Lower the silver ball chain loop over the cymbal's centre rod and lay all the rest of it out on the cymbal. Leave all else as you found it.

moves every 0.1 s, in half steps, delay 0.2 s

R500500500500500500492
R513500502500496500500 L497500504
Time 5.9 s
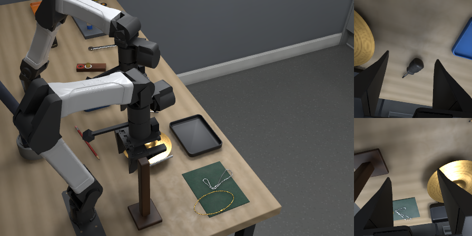C542 R477719453497600498456500590075 L464719519498600500457499590075

R532502506500488500492 L496500509
R560502511500480500500 L490500519
R590502516502478499492 L487498527
R610504521502474499500 L486492537
R621506520500472500492 L486490541
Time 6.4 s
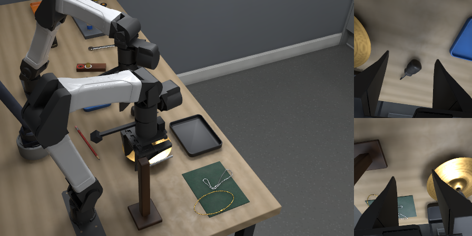C542 R485719454496600498448500585051 L462721522497600501457498590075

R624506521500470500500 L482492548
R626508520502468499492 L477496551
R627512521502468499500 L474496554
R626520520500468500492 L474496554
R622532517498470501500 L476494553
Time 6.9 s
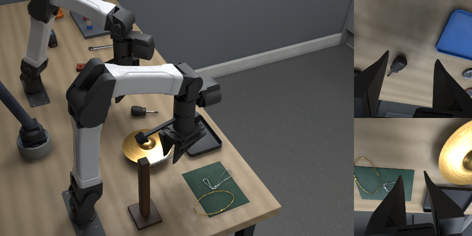C542 R512720459495600497429499570035 L457720532497600501457498590075

R616542514499470503494 L477496551
R606552512499472503500 L480496547
R595558509497474504500 L483496541
R575556506496478502500 L485496533
R556550502498482501500 L489498526
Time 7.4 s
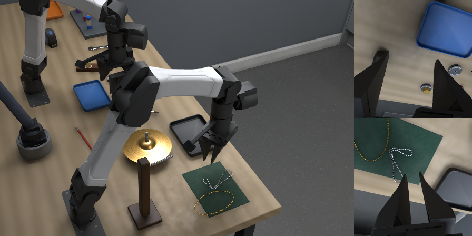C542 R538729464495600496415498552021 L452720543497600500457499590075

R534536500 L493498517
R522522500500494500500 L497498511
hold
hold
R507510496499500498497
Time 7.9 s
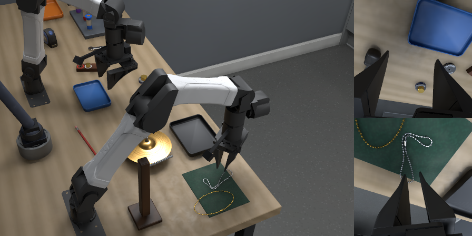C542 R544735465494600496411497545021 L451720546497600500457499590075

R506520494498500501496
R503532494
R500542491497500504497
R497548490
R498546492
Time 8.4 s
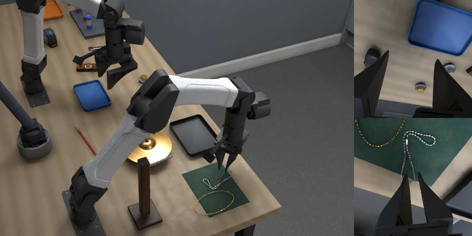C542 R545738465495600496411498545014 L451720546497600500457499590075

R498540492
R501530493
R499524494
hold
R498518492497500504497
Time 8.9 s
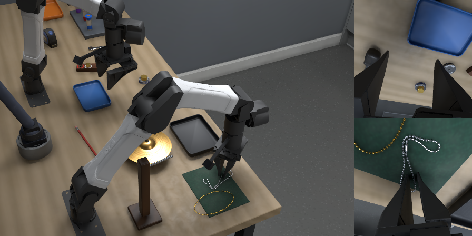C542 R545743464495600496411497545014 L451720546497600500457499590075

hold
R496518493497500504497
hold
R494518494497500504497
hold
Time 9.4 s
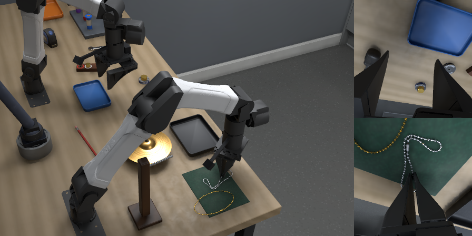C542 R545743464496600496411498545006 L451720546497600500457499590075

hold
hold
R486498478
R480476463
R474456450
R479440452
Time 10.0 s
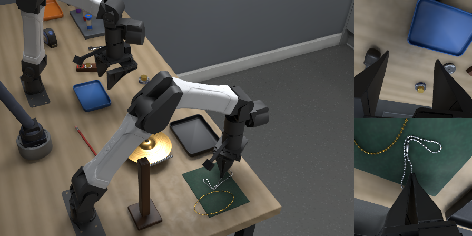C542 R544742462494600495411497545001 L451720546497600500457499590075

R487436466503500492500
R492440481504500486500
R492440489503500485500
R492432489503500485500
R492418484503500485500
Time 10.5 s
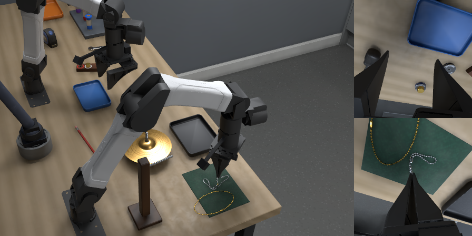C542 R541731456499600497411500546001 L451720546497600500457499590075

R487404484503500485500
R486392487503502485500
R488386495504504482500
R478394505506506481500
R460408514507508483500
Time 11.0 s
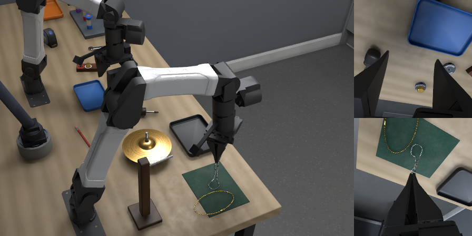C542 R538714455507600499412507546001 L451720546497600500457499590075

R441428529507508487500
R428444543509508491500
R412466551509508495500
R397484554510508502500
R396494555507508505500
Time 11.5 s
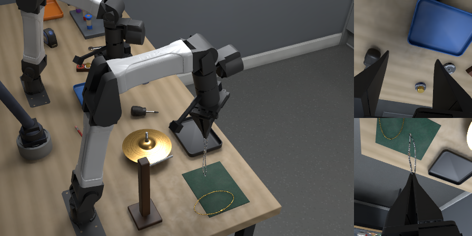C542 R525698462518598506416512552001 L451720546497600500457499590075

R401498557508508507500
R412498551508506507500
R425498542506506506500
R443496533505504504500
R456496523503504505500
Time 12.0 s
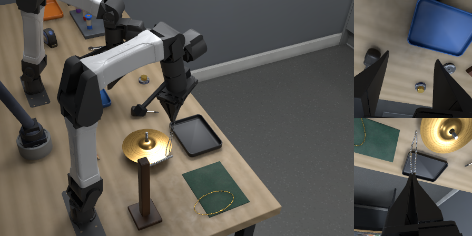C542 R507698474514598511418506556001 L451720546497600500457499590075

R472496510
hold
hold
hold
hold
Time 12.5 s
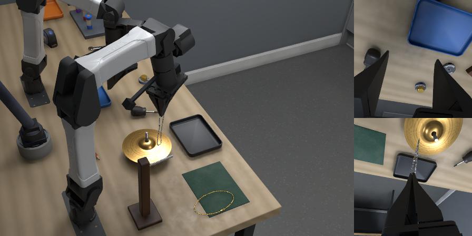C542 R501698478512599512419503558001 L451720546497600500457499590075

hold
hold
hold
hold
hold
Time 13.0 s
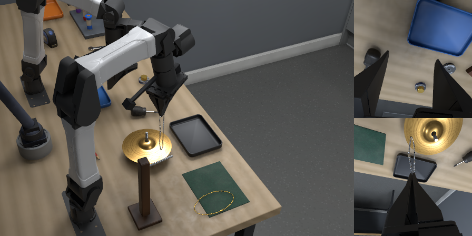C542 R501698478512599512419503558001 L451720546497600500457499590075

hold
hold
hold
hold
hold
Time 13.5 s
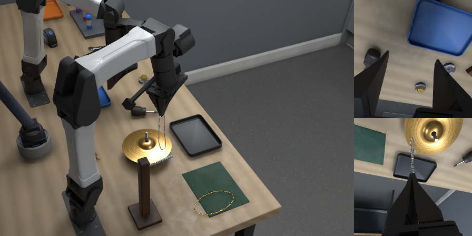C542 R501698478512599512419503558001 L451720546497600500457499590075

hold
hold
hold
hold
hold
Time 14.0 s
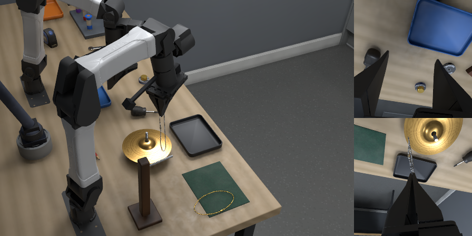C542 R501698478512599512419503558001 L451720546497600500457499590075

hold
hold
hold
hold
hold
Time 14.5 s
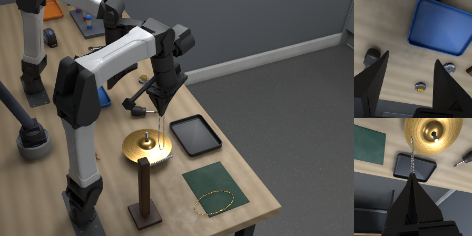C542 R501698478512599512419503558001 L451720546497600500457499590075

hold
hold
hold
hold
hold
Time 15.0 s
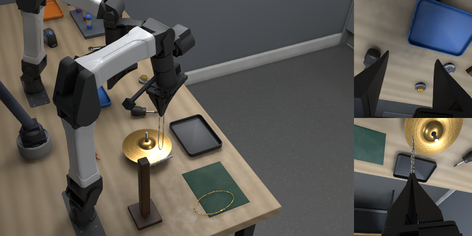C542 R501698478512599512419503558001 L451720546497600500457499590075

hold
hold
hold
hold
hold
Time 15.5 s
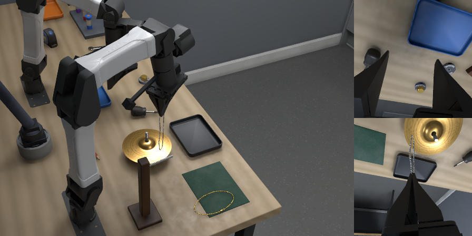C542 R501698478512599512419503558001 L451720546497600500457499590075

hold
hold
hold
hold
hold
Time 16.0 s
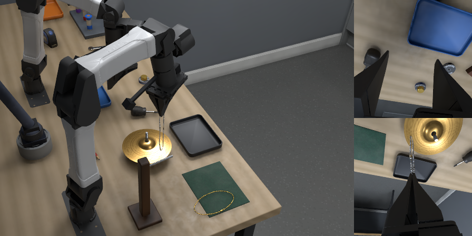C542 R501698478512599512419503558001 L451720546497600500457499590075

hold
hold
hold
hold
hold
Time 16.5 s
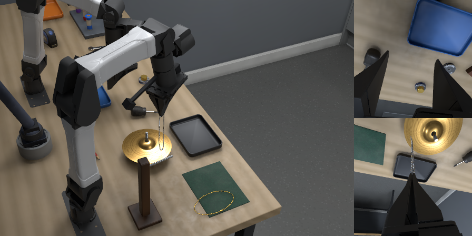C542 R501698478512599512419503558001 L451720546497600500457499590075

hold
hold
R491508500497500504500
R490520503491502509500
R486534507488502515500
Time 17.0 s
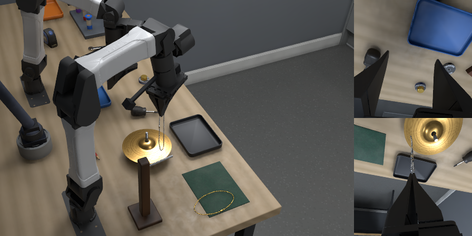C542 R501698478512599511418503558001 L451720546497600500457499590075

R481546512483502520500
R478550514483500520500
R472552515483500518500
R469550514484500517500
R468548517487500514500
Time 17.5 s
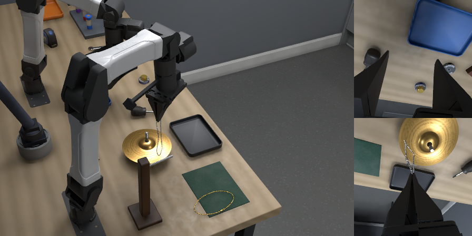C542 R498705480502600502418500558001 L451720546497600500457499590075

R469548519491500509500
R467546524
R466542525497502504500
R462538527
R460536528
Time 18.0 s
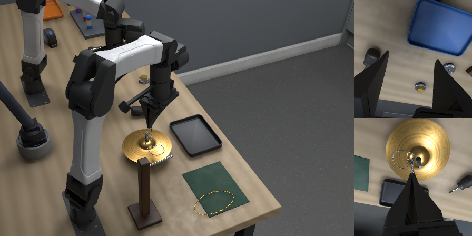C542 R490715485495600495418499558001 L451720546497600500457499590075

R460534528
R462538527
R465542523
R467546519
R472550515
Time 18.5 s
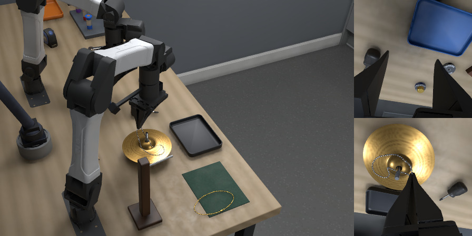C542 R483722490495600495419499558001 L451720546497600500457499590075

R477554512
R482556509
R486550507
R488542504
R492528502
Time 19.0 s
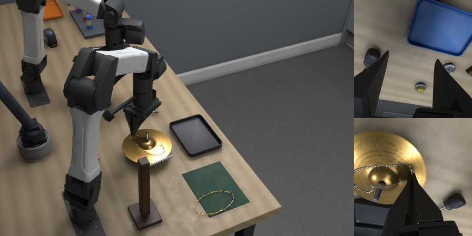C542 R479731493495600495419499558001 L451720546497600500457499590075

hold
hold
hold
hold
R493514499499500503514
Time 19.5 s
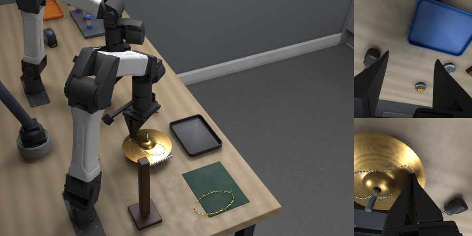C542 R479734493495600495419499558001 L451720546497600500457499590075

hold
hold
hold
R501510493
R503494492
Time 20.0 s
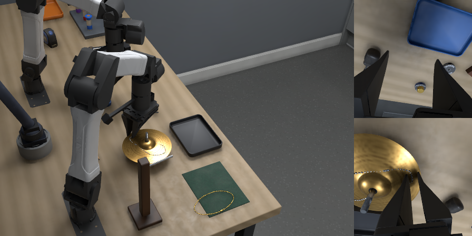C542 R478734494494600497418497558015 L451720546497600500457499590075

R503472492
R501440493
R502414495501500497540
R497398490503500496540
R491400482503500496540
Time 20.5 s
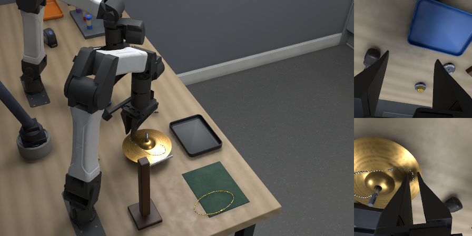C542 R477727492492599493419497558024 L451720546497600500457499590075

R489416479503502496530
R488440481
R493464490
hold
hold
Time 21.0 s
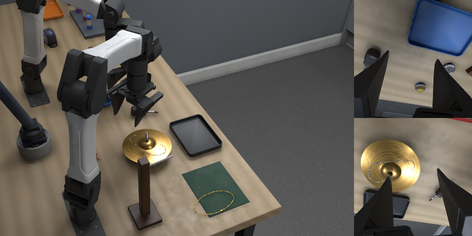C542 R475711489492600494419497558075 L451720546497600500457499590075

hold
hold
hold
hold
hold
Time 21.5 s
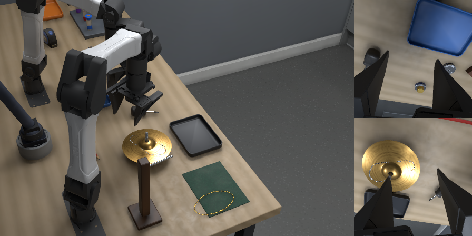C542 R475711489492600494419497558075 L451720546497600500457499590075

hold
hold
hold
hold
hold
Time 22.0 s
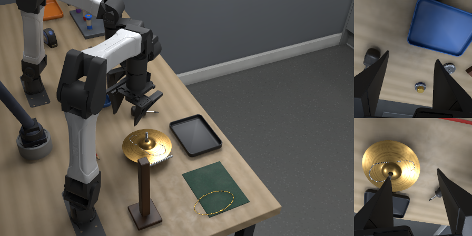C542 R475711489492600494419497558075 L451720546497600500457499590075

done
